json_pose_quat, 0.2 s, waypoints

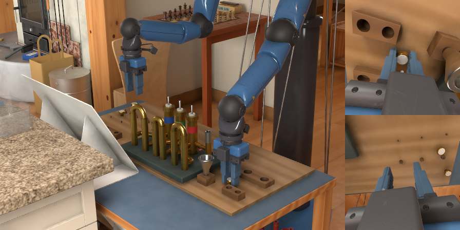R 502 -241 152, 0 0 -100, 6 -100 0, 41. L 584 314 30, 0 0 -100, 9 -100 0, 23. Base. Camera 1667 1337 829, -60 -71 -37, -75 66 -3
{"right": {"position": [0.502, -0.241, 0.152], "rotation": [0.002, -1.000, -0.029, 0.002], "gripper": 0.041}, "left": {"position": [0.584, 0.314, 0.030], "rotation": [0.001, 0.999, 0.047, 0.002], "gripper": 0.023}, "base": [0.000, 0.000, 0.000]}

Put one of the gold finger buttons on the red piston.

{"right": {"position": [0.484, -0.353, 0.068], "rotation": [-0.003, -0.999, -0.038, 0.000]}, "left": {"position": [0.583, 0.314, 0.030], "rotation": [0.001, 0.999, 0.047, 0.003], "gripper": 0.001}}
